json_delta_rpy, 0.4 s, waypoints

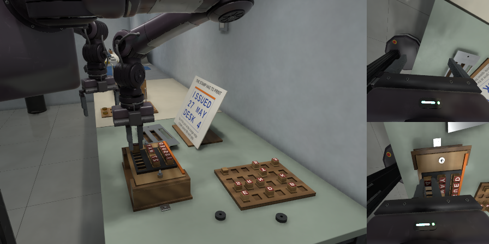R 286 -36 860, 0 0 -100, 91 -41 0, 17. L 330 257 891, 0 0 -100, 99 -13 0, 110. Base. Camera -87 -661 1203, 63 69 -36, 74 -67 -1

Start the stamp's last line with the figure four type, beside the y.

{"right": {"position": {"x": 0.4, "y": 0.2, "z": -9.5}, "grip": 0.00}, "left": {"position": {"x": 0.1, "y": -0.3, "z": 0.0}}, "base": {"forward": -0.1, "left": 0.0, "turn_left": 0.0}}
